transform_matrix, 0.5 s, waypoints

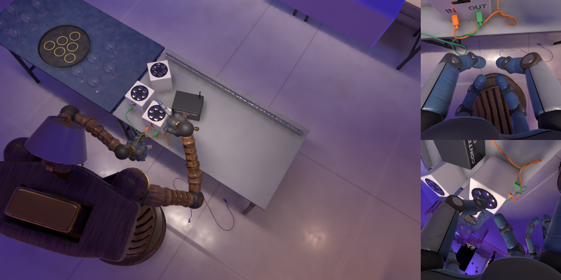R 582 -238 1061, 38 43 -82, -80 60 -5, 24, tips 0 -22 179, 146 0 157, 0 22 179, -144 0 160. L 419 -103 929, 44 -14 -89, 35 -88 32, 34, tips 0 27 179, 27 0 179, 0 -27 179, -26 0 178. Base. Camera -147 -581 2877, 35 5 -93, 27 -96 5
right matrix: -0.464 -0.801 0.379 0.582 -0.674 0.597 0.435 -0.238 -0.575 -0.054 -0.817 1.061; gripper: 0.024; thumb: 0.000 -0.022 0.179; index: 0.146 0.000 0.157; middle: 0.000 0.022 0.179; ring: -0.144 0.000 0.160
left matrix: 0.826 0.352 0.440 0.419 0.451 -0.881 -0.141 -0.103 0.338 0.315 -0.887 0.929; gripper: 0.034; thumb: 0.000 0.027 0.179; index: 0.027 0.000 0.179; middle: 0.000 -0.027 0.179; ring: -0.026 0.000 0.178
base: 0.000 0.000 0.000

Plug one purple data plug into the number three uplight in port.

right matrix: -0.465 -0.799 0.380 0.582 -0.672 0.599 0.436 -0.238 -0.576 -0.052 -0.816 1.061; gripper: 0.025; thumb: 0.000 -0.021 0.179; index: 0.147 0.000 0.157; ring: -0.146 0.000 0.157
left matrix: 0.830 0.350 0.435 0.419 0.446 -0.884 -0.142 -0.102 0.334 0.311 -0.889 0.930; gripper: 0.035; middle: 0.000 -0.026 0.179; ring: -0.027 0.000 0.179
base: -0.136 -0.051 -0.061
